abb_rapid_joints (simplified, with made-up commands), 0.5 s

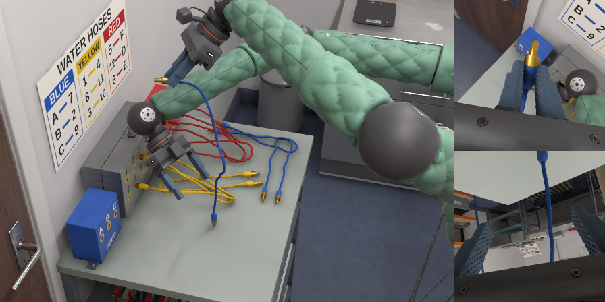R joints 93 9 -100 60 145 -94 77, 825 145 152, -67 34 -66, -46 -89 0, 90. L joints 140 35 -119 100 -93 82 -96, 842 208 512, 60 30 -74, 45 -89 0, 15. Torso joints 629. Base. Camera 501 1300 1238, 15 -76 -63, -98 -20 1
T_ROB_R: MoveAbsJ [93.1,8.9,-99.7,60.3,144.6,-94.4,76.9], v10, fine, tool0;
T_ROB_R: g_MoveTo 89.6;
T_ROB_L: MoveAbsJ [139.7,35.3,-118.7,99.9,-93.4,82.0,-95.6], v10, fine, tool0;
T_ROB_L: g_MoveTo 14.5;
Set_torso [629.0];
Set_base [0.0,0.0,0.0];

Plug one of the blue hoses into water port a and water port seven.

T_ROB_R: MoveAbsJ [91.6,9.7,-101.3,62.3,141.6,-93.6,78.4], v100, fine, tool0;
T_ROB_R: g_MoveTo 43.0;
T_ROB_L: MoveAbsJ [139.7,35.3,-118.6,99.9,-93.4,82.0,-95.7], v10, fine, tool0;
T_ROB_L: g_MoveTo 0.0;
Set_base [0.1,0.0,0.0];
